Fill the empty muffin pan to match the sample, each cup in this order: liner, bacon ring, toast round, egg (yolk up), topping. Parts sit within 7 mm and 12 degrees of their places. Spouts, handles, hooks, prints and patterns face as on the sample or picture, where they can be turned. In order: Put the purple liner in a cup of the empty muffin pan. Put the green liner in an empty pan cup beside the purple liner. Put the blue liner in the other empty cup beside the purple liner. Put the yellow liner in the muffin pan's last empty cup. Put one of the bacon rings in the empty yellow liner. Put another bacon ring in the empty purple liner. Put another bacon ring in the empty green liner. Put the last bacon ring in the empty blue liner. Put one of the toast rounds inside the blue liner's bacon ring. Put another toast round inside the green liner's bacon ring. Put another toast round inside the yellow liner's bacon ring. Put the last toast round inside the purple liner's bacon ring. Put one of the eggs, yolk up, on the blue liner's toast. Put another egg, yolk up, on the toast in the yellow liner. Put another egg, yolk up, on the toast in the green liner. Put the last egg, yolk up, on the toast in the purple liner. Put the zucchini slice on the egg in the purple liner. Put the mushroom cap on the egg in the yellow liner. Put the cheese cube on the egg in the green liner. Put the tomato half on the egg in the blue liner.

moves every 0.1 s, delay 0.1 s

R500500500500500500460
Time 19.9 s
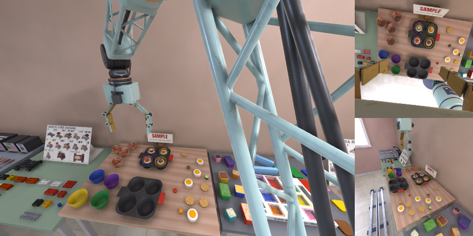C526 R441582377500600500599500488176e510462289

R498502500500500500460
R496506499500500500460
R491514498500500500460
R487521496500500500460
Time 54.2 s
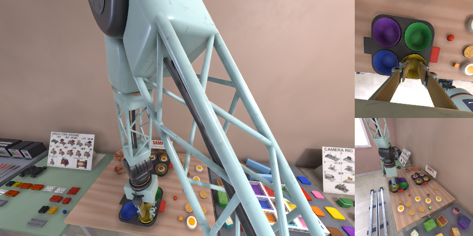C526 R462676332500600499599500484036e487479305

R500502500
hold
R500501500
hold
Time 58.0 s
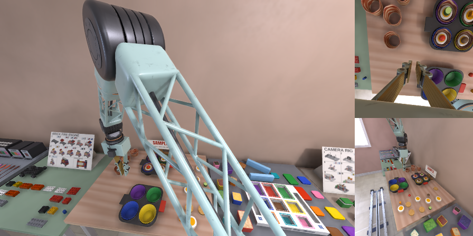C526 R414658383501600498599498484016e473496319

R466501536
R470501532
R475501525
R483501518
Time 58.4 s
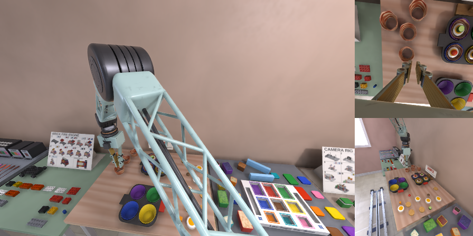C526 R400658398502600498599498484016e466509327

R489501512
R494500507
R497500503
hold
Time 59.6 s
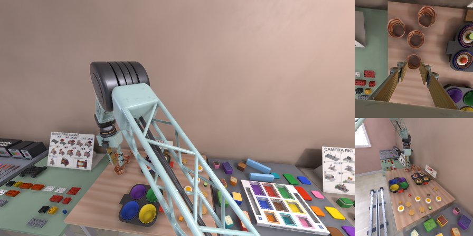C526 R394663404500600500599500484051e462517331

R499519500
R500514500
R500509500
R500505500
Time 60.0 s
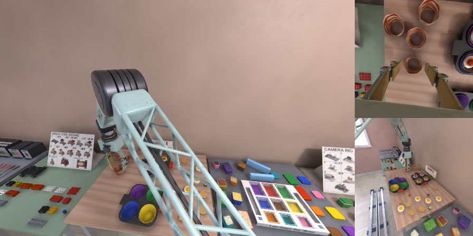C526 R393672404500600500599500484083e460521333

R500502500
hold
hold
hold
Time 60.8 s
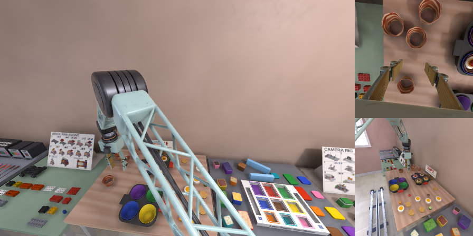C526 R393673404500600500599500484083e460521333

R500482500
R500487500
R500493500
hold
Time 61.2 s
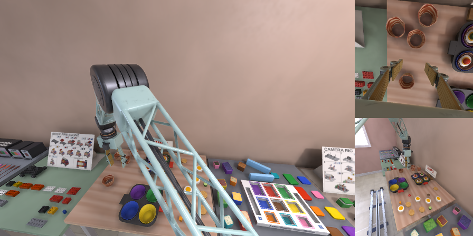C526 R393665404500600500599500484083e461517331

hold
hold
R498500495
R496500490
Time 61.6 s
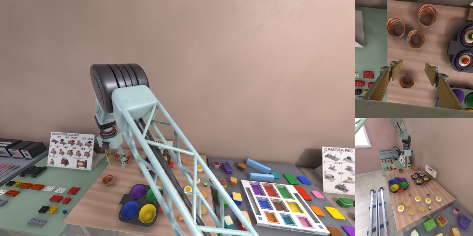C526 R393665404500600500599500484083e462517331

R493499481
R490500473
R487501467
R487505467
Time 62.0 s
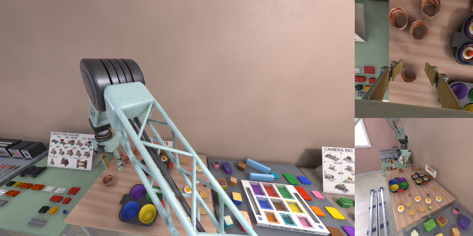C526 R390665396500600500599500484083e460515327

R489509471
R492513478
R495515486
R497513492
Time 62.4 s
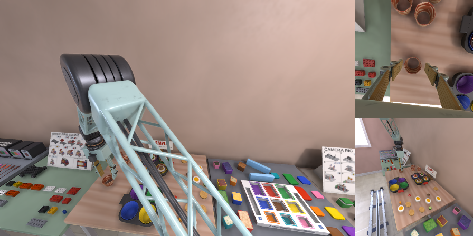C526 R385669383500600501599500484083e456513320

R499510497
R499506499
R500503500
hold
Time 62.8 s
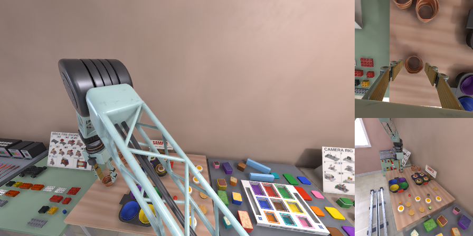C526 R385673382500600500599500484083e454515320

hold
hold
R500500500500500500486
hold
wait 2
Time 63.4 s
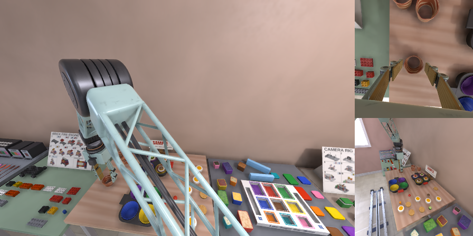C526 R385673382500600500599500484083e454515321

hold
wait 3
R501497499500500500497
R503494498500500500496
R509490494500500500509
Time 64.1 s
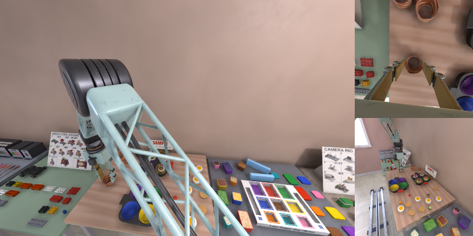C526 R385673382500600500599500484070e454514320

R516487490
R525486484500500500500
R531486480
R537487476
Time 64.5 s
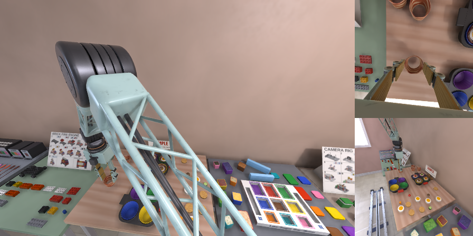C526 R390668378499600501599501484069e459506317

R540487474
R542489473
R543490473
R543493473
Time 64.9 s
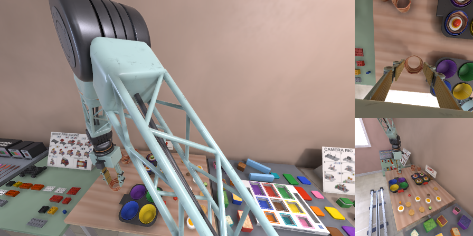C526 R409662366498600502599502484070e470492310

R543495472
R543497472
R544498472
R544499472
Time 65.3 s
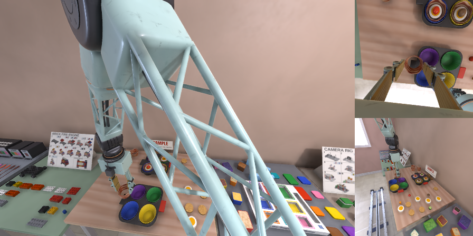C526 R425660356498600502599502484070e480482303

R543500472
R542500472
R541500473
R536500477
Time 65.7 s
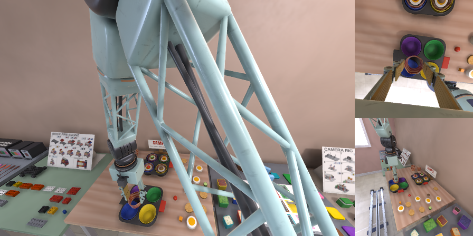C526 R444660343498600501599502484070e490474298

R530501482
R521501487
R513500492
R507500496
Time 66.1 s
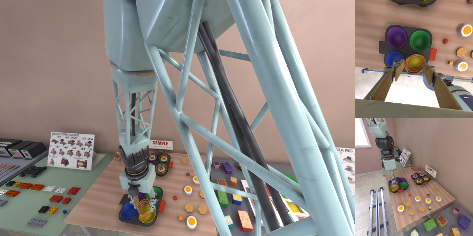C526 R460660334498600501599502484070e496469294

hold
R500500500
hold
R500500500
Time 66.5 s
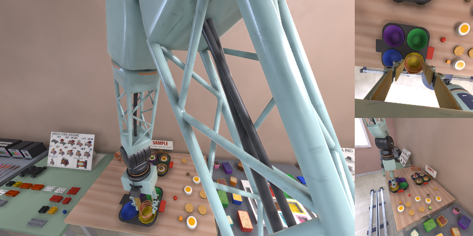C526 R462660332500600500599501484070e497469294

hold
R500501500
R500505500
R500511500
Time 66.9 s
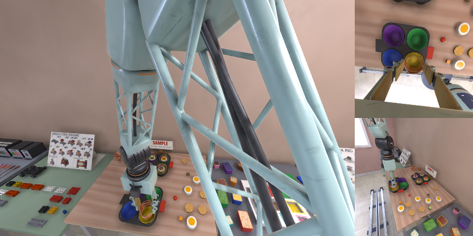C526 R462660332500600500599500484070e496469294

R500517500
R500521500
R500518500
R500512499
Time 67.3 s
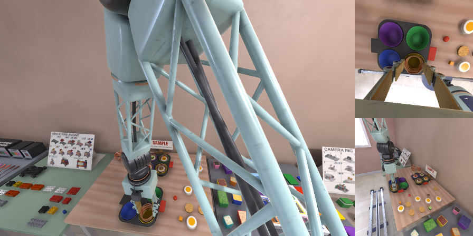C526 R462667332500600500599500484070e492473299

R500505499
R500502500
hold
hold
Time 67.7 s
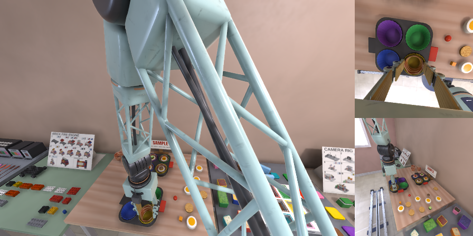C526 R461670332500600500599500484070e490476301

hold
R500500500500500500513
hold
hold
hold
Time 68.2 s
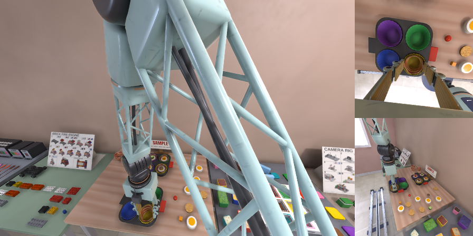C526 R461670332500600500599500484077e490476301

hold
hold
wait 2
R500496500
R500492501
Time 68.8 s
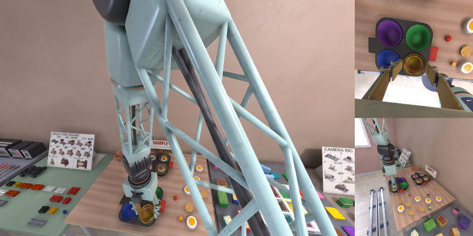C526 R462670332500600500599500484083e490476301

R498488506
R494486513
R489488522
R486491530
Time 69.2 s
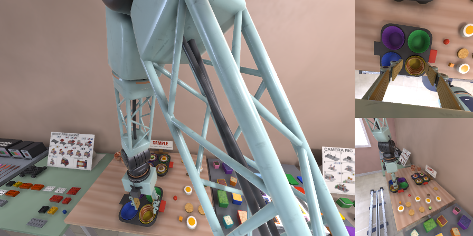C526 R460666335500600500599500484083e493473299

R482496539
R479499544
R478501548
R478502549
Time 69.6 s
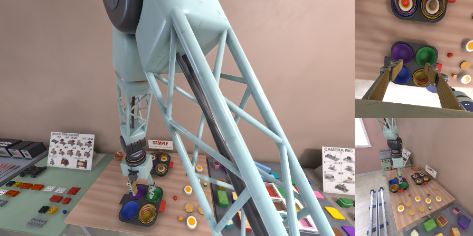C526 R453663351500600499599500484083e492477306

R477503549
R477504549
R477503549
R477503548
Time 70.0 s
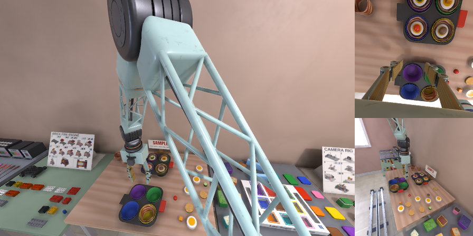C526 R443664372501600498599499484083e487486317

R477503548
R477503549
R477503549
R477504549
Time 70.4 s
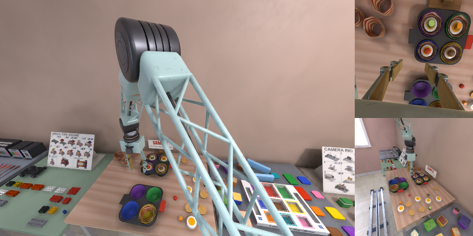C526 R432665396501600498599499484083e482497328

R477504549
R477504549
R477504549
R477504549
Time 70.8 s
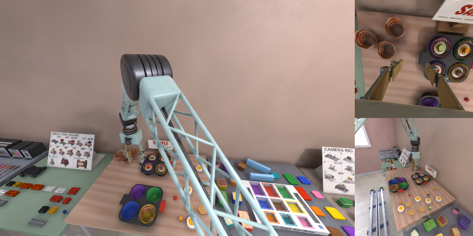C526 R423666415501600498599499484083e477512339

R477505549
R477505548
R479504542
R483503534
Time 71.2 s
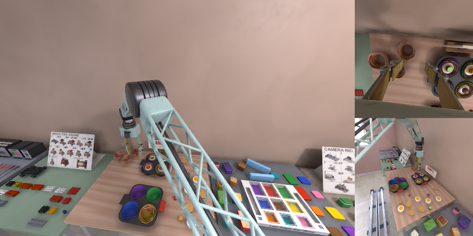C526 R412667438501600498599498484083e472531350

R487503525
R491503517
R495501509
R498501504
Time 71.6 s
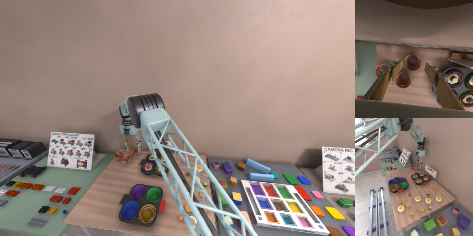C526 R408668447501600498599499484083e470544356

hold
hold
hold
R499504500
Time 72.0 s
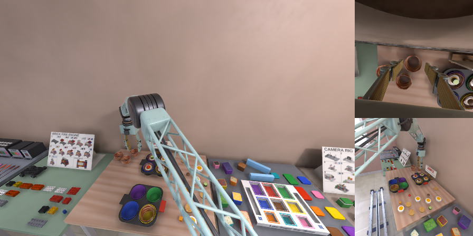C526 R407668448500600500599500484083e470544356

R499509500
R499511500
R499509499
R499506500
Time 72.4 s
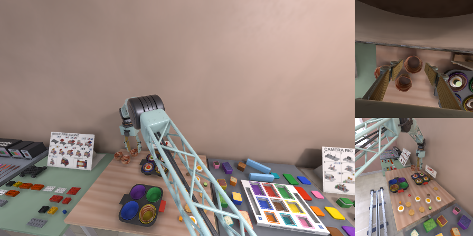C526 R407672448500600500599500484083e469546357

hold
R500501500
hold
hold
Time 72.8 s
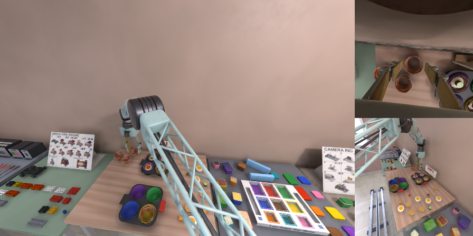C526 R407673448500600500599500484083e469547357

hold
R500500500500500500486
hold
hold
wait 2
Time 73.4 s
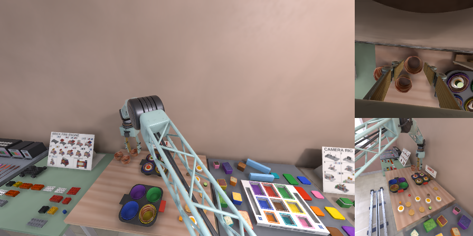C526 R407673448500600500599500484075e469546357

hold
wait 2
R500496500
R500491499
R502483495
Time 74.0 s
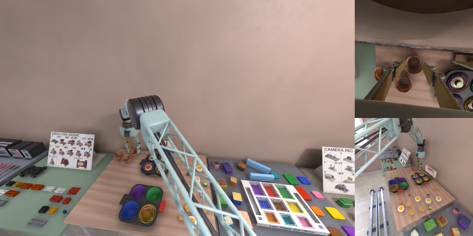C526 R407672448500600500599500484070e469546357

R504477491
R506473484
R509475476
R513480468
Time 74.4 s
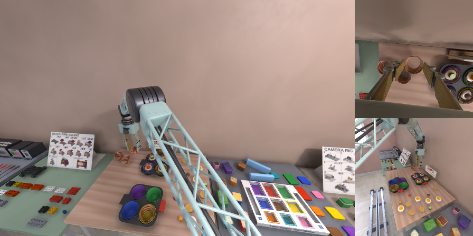C526 R409663443499600501599501484070e471536353

R515485462
R516493458
R518497455
R519500453
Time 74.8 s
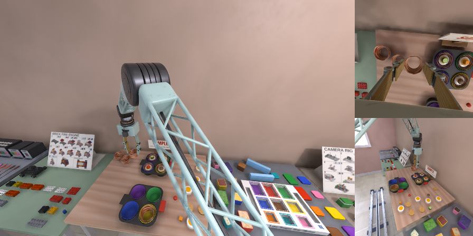C526 R415657426499600502599501484070e476517342

R519501452
R519501452
R519502453
R519502453
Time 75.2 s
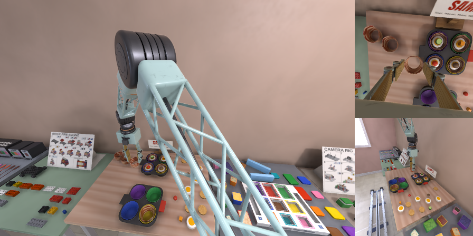C526 R424658405499600502599502484070e480502331

R519502453
R519502452
R518502453
R518502454
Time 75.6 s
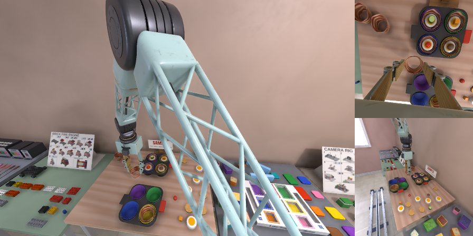C526 R431659387499600502599502484070e484490320

R518502455
R515502461
R511501469
R509501478
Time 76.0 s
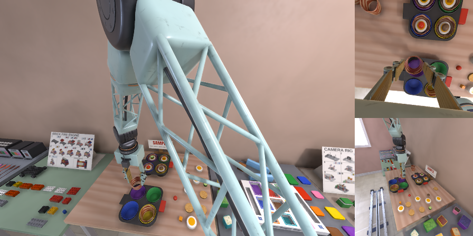C526 R439660366499600502599501484070e487482310

R506501486
R503501494
R501500497
R500500499
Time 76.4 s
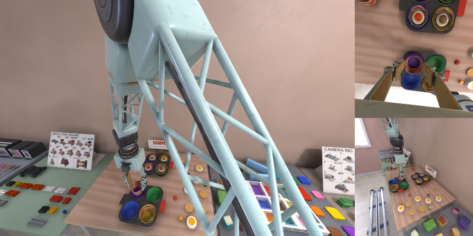C526 R442660360500600501599501484070e488480307

hold
hold
hold
R500505500
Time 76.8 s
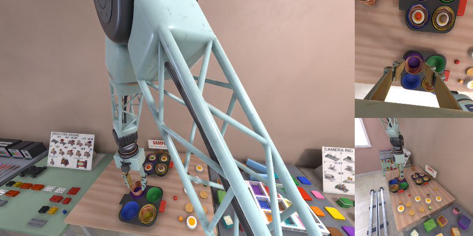C526 R442660360500600500599500484070e488480307

R500511500
R500518500
R500520500
R500518501
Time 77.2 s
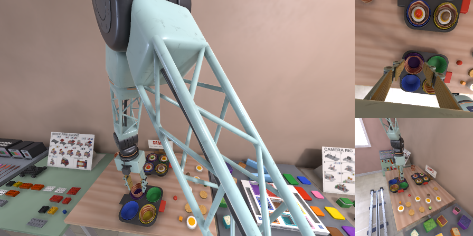C526 R442666360500600500599500484070e486483310

R500512500
R500506500
hold
hold
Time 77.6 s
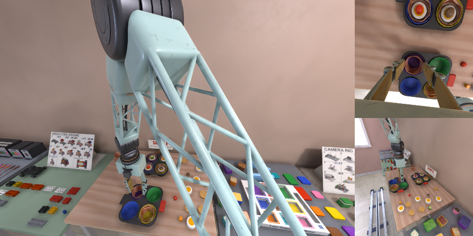C526 R442670360500600500599500484070e483486313

hold
hold
R500500500500500500513
hold
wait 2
